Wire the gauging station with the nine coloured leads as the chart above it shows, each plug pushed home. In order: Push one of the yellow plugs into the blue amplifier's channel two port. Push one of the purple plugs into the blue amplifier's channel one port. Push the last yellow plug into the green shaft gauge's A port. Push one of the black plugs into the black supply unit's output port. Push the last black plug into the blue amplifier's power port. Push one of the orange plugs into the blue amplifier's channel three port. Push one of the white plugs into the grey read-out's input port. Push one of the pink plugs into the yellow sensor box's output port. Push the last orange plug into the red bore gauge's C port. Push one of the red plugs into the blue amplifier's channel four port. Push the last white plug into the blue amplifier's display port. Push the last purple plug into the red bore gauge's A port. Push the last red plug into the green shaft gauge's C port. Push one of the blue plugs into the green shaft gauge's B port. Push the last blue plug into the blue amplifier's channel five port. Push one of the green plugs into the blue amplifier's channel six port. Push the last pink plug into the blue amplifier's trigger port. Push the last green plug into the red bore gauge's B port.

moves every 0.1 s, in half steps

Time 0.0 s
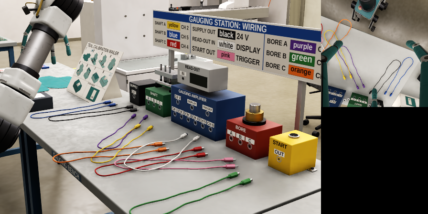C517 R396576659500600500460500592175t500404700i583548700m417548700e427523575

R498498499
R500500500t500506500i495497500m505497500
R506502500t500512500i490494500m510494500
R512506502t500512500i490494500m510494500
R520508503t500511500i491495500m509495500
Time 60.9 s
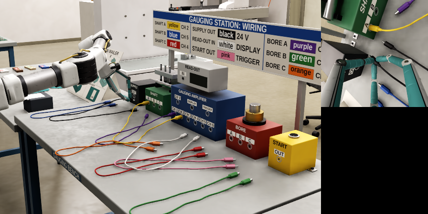C517 R459640751553582521423557470007t500493698i511505699m490505699e426584646

R455492515508490484500i472491488m528490488
R437496525511482472500m528490487
R434500533515478467500m528491488
R459508535515478469500i473492488m527491488
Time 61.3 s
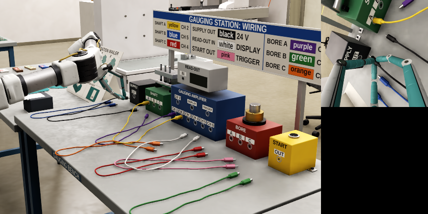C517 R453639754559576528431565468007t500494698i511505699m490505699e427582646

R490510530513482475500m527492488
R510508520508488484500i472493488
R513506513t500508496
Rt500508497i473493489m528492488
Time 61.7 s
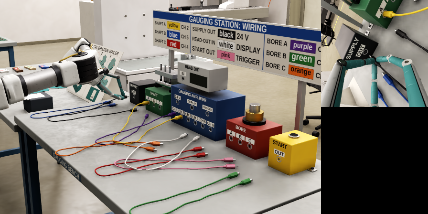C517 R451640759566565538444576467006t500495697i510506699m490506699e427583645

Rm528493488
Rt500506498
Ri472493488
hold
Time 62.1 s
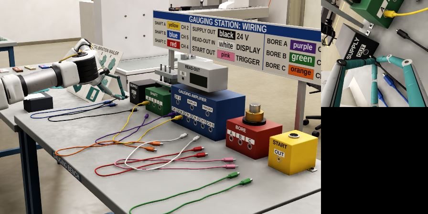C517 R452640760566564539445577467006t500495697i511506699m490506699e427583645

Rt500505499i472494488m529493488
R501498503
R507496504t500504499
R510496508i471494488
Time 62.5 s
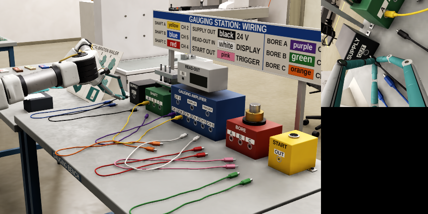C517 R453640760566564539445577467006t500495697i511506699m490506699e427584645

R512494508m529493487
R516498514
R525502521t500503499
R525506521
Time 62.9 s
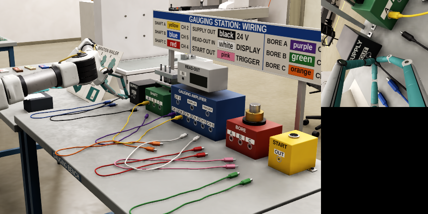C517 R456640762566564539445576467007t500495697i510506699m490506699e426584646

R519506519m530493487
R511502512
R506498506
R507498504
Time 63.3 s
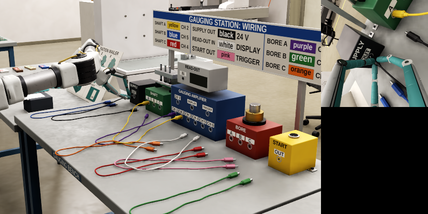C517 R458640764566564539445576467007t500495697i511506699m490507699e425585648

R509498503
R509498503
R508496503500500500500t500502500
hold
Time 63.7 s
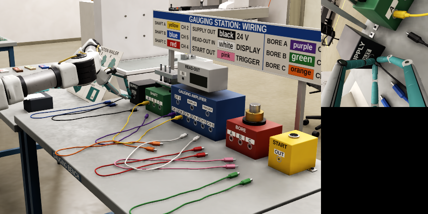C517 R459640764566565539445576466007t500496697i511507699m490507699e425585648

R504498501
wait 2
Rt500505498i462488481m537487481
R506498502t500510496i456485476m543484476
R508498503m544483475
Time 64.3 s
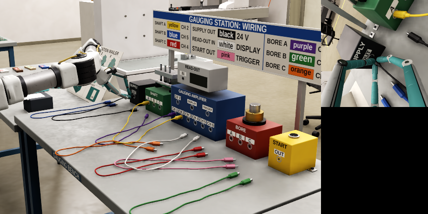C517 R459640764565565539445576466006t500496697i510507699m490507699e425585648

R511498504i460488479m540486479
R515498507t500508497
R518498508i459488479
R522498509t500506498m541486479
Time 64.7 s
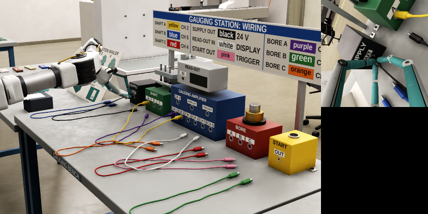C517 R459640765565565539445576466005t500498696i510508698m490508699e425586648

R526498511
R519500506t500504499m541485478
R506500500i459487479
R501500498t500516491i466477482m534476481
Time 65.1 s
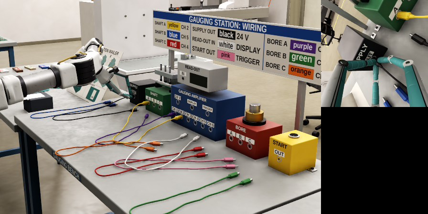C517 R461640766565565539444576466006t500499696i510509699m490510699e425586649

R499500497t500517491
R499500497i466479482m534478481
Rt500516493m535480481
Rt500508497i472489486m529488485
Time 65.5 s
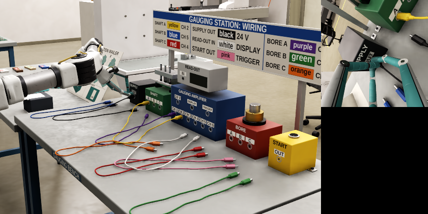C517 R461639765566564539445576467005t500511689i503492694m496494694e425585648

Rt500499502i482499494m520497493
Rt500492505i497510503m510499497
Rt500491507i500511505m507499499
Rt500493506i497510504m509498498
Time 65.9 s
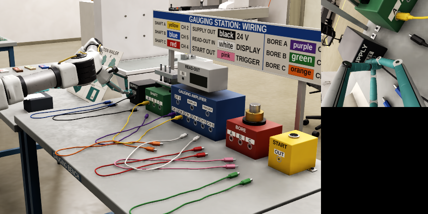C517 R461639765566564539445576467013t500515689i492484689m503495694e425585648

R497500501t500495505i495508502m511497496
R499500502t500497503i493506500m514495494
Rt500499502i491505498m516494493
Rt500498503i492506499m515494494
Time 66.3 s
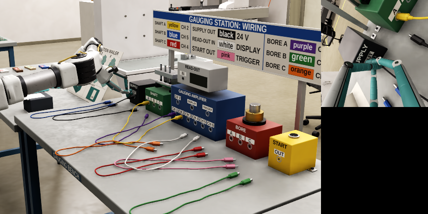C517 R461639765565565539445576467013t500516690i491485690m504496695e425585648

Rt500495504i496508501m511496496
Rt500488507i503512505m503500500
Rt500481509i511516508m494505503
R499500502
Rm495505503
hold
R499500502
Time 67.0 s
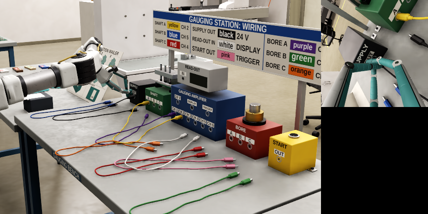C517 R460639765565565539445576466011t500516691i493486692m502496697e425585648

hold
R499502502t500480508i511517507m494506502
R500504500t500470509i519521508m486511503
R502506501t500466506i524520505m483513500
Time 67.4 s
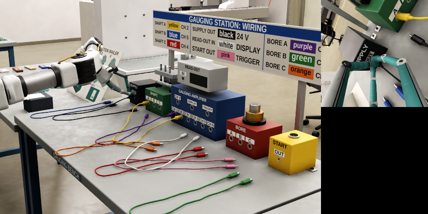C517 R461639765565565539445576467002t500498697i510498699m490503700e425585648

Rt500467504i521518502m484514499
Rt500483500i511510499m488509499
Rt500488501i504506500m494503500
Rt500488502m498501500
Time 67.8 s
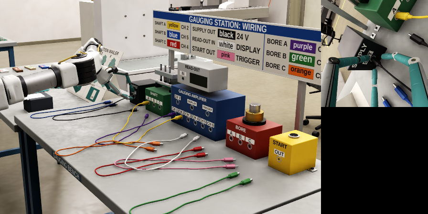C517 R460640765565565539445576466038t500479698i524514699m476514699e425585648

Rt500488502
Rt500486503
R500496500t500486503
R498490499t500485503
R493480496t500484503
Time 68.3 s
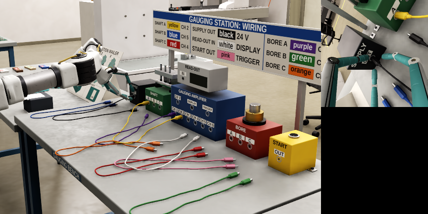C517 R460640765565565539445576466040t500477698i524514700m476514699e425585648

R484466491499502502500t500484503
R474448483498504506500
R468448462494508511500
R470460437493510515500
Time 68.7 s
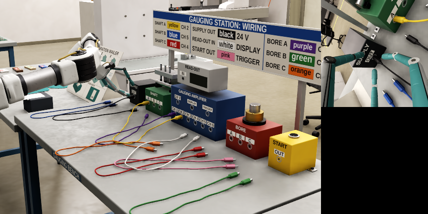C517 R457633762565567537442575467051t500461701i524514700m476514699e426581647

R481488411492512518500t500506499
R505512396489514520500t500510498
R522528396489516520500t500510498
R528538408489516522500
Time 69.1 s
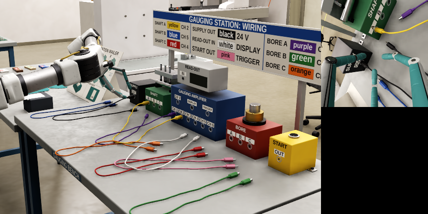C517 R456634746560574530433567468045t500470700i524514700m476514699e431580637

R525536432489514520500t500502500
R516528457492512518500
R509518478494508513500
hold
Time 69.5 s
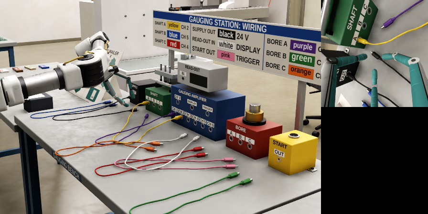C517 R459640737554582522424558470043t500472700i524514700m476514699e434583633

hold
hold
hold
R503500503t500506500i495497500m505497500
R509502505t500510500m509495500
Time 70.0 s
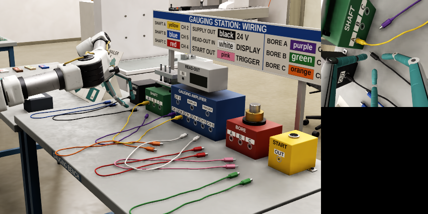C517 R459640736553582521423557470041t500473700i523514700m476514699e434583633

R515506507498502499500t500505500i495497500m504498500
R515508507t500505500i495497500m504498500
R514512509t500504499i494497498m504497499
R515518507t500513496i484491494m516491495
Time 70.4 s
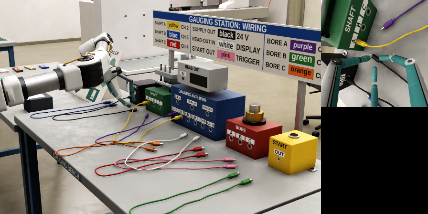C517 R462642737553582520423557470024t500482699i516510699m484510699e433584634

R513526506t500502499i498498499m502499499
R509530503t500496502i504502502m497502502
R503532503
R499530502t500497501
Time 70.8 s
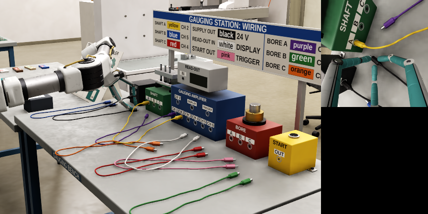C517 R464647738553582520423557470021t500483700i515508699m486508699e433587635

R497524501
R497516501
R498512499
hold
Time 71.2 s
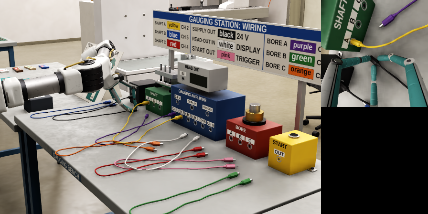C517 R464649738553582520423557470021t500482699i515507699m486506699e434588635

Ri500503501m498504501
Rm498505501
Ri500505502m498506501
Ri500506502m498507502
Rt500505500i497502501m503502501
Ri496501501m503501501
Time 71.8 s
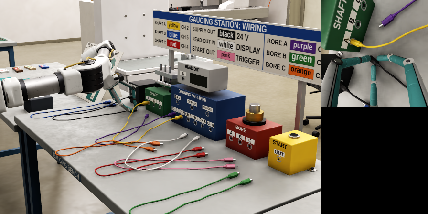C517 R464649738553582520423557470019t500483699i514505699m485506699e434588635

R499510502t500501500m504501501
Rt500499500i496500501m504500501
Rt500505498i496500499m504501499
R502510501t500510497i492499497m507499498
R502504501i491499497m508499497
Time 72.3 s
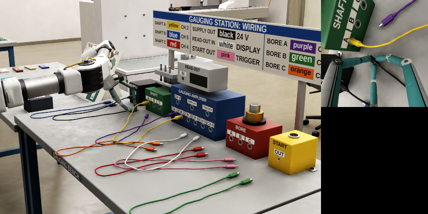C517 R464649738553582520423557470014t500484699i512504699m488504699e434589635

R500494500t500509498i492499498m507499498
R498480499i493498498m507498498
R498464499t500507498
R498452499t500504499i491495497m509496497
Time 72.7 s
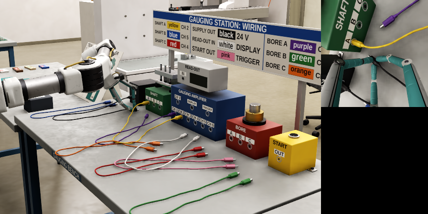C517 R464648738553582520423557470011t500489698i511505699m488505699e433588635

R498444499i488495496m511495496
R496454501t500503499i487494495m512494495
R496470501t500505499i486495495m514495495
Rt500507498
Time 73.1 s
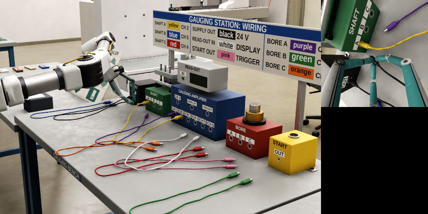C517 R464640738553582520423557470008t500492697i510502698m489503698e433584635

Ri485496494m516496494
Rt500507497i483495494m517494494
hold
R496496501500498500500
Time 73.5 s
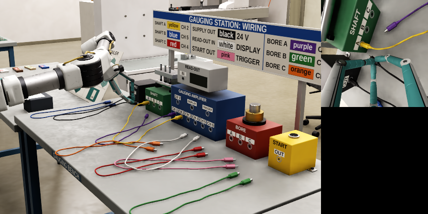C517 R464640738553582520423557470003t500496696i509501698m490502698e433584635

R485484499501492498500t500504499
R469472498504486495500i482495493m518494493
R447476495505476491500
R430492494508470490500
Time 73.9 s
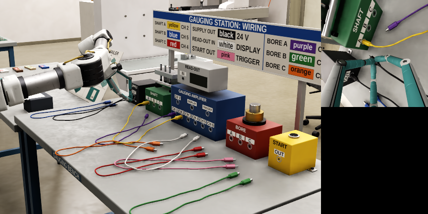C517 R461637738553581525427559466003t500496696i509501698m490502698e434582632

R431526492508464490500
R439550492508464490500
R454560493506468489500
R466556495505474491500
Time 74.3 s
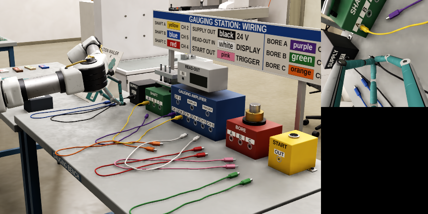C517 R451642737552576538438565456003t500496696i509501698m490502698e438586624

R478542497504482495500i482496493m518495493
R485528499
R491516501i481496493m519495493
hold
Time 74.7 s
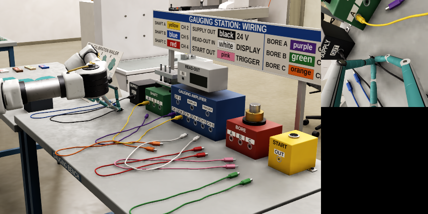C517 R448648737551574544443567452003t500496696i509501698m490503698e439590621

Rt500503499
hold
hold
R498500499498500499500i484497494m515496494
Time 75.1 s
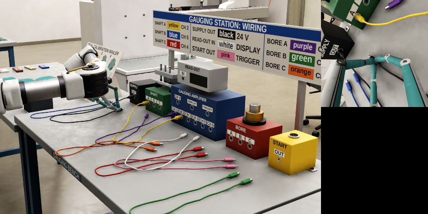C517 R448648737551574544443567452003t500496696i509501698m490503698e439590621

R498502499t500501500i494499498m506498498
R498500499499500497500t500499500i501500500m499500500
Rt500499500i501501500m499501500
R497496501t500498500i502502500m499502500
R497492501498500499500t500498500i502502500m499502500
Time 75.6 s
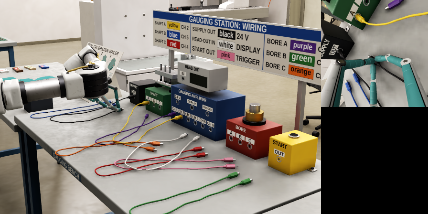C517 R448648737551574543444567452007t500494696i511502698m488503698e439589622

R499482502494500504500t500494500i505504500m496504500e497484503
R497472501492500510500t500486502i509508501m491508501
R489462494489500513500t500482503i512510501m489509501
R479460487489500513500t500486502
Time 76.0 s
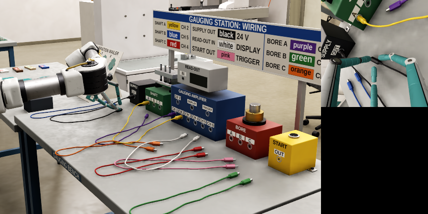C517 R448646737549577541442564450025t500483698i518508699m482509699e438586622

R476460484490500511500t500493501
R478466484493500508500
R484478491i500501500
R491490495497500503500t500499500
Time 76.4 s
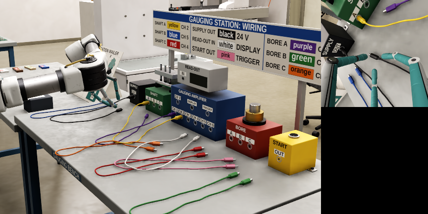C517 R444640734544582537438558447042t500473699i524513699m476514699e438583622

hold
hold
hold
R508514507503486499500t500503500i498499500m502499500
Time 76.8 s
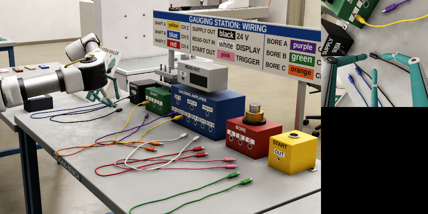C517 R444640734543582537438557446043t500472699i524514699m476514699e438583622

R519530513506474496500t500505500i496498500m504498500
R527544515506466496500m504498500
R527546515506466494500t500505500i496498500m504498500
R519538513506474496500t500505500i496498500m504498500
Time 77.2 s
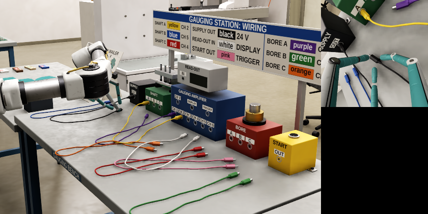C517 R447646737538580546449560438031t500478699i519511699m481511699e440589618

R510532508503482497500t500505500i496498500m504498500
R503522503t500505500i496498500m504498500
R499514502t500505500i496498500m504498500
R499512502t500505500i496499501m504499501
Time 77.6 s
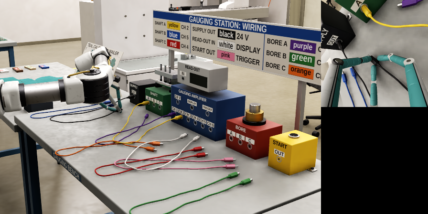C517 R448649738536579549453561436017t500485699i514506699m486506699e441592615

R499512502t500505500i496500501m504500501
Rt500499500i497501501m504500501
Rt500501499i499502500m501502500
Rt500507498i493499498m507499498
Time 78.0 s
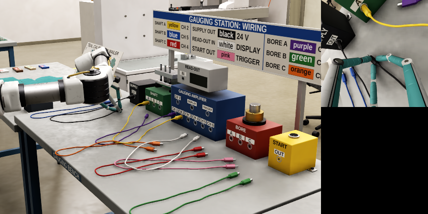C517 R448650738536579550454561436014t500485699i512504699m488503699e441593615

R499506502t500510497i491499497m509499497
R499498502i492499498m508499498
R497488501
R497472501t500508498i492497498m508497498
R496456499i490495497m510495497
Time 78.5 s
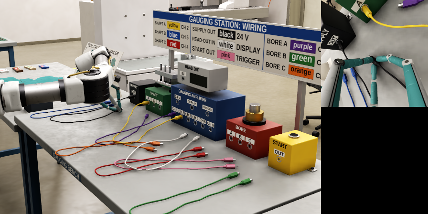C517 R449649738536579549453561436011t500489698i511505699m489505699e441592615

R496446499i488494495m512494495
R496448499t500504499i486494494m514494494
R497462501t500505499i485494494m515494494
Rt500506498i483494494m517494494
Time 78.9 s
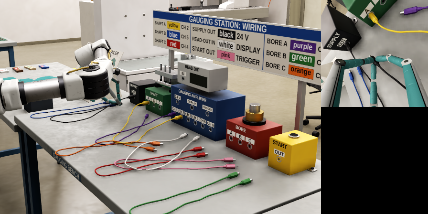C517 R448641738536579549453561436008t500491698i511503699m489504699e440588615

Rt500507498i482494493m518493493
hold
Ri481494493
Rm519494493
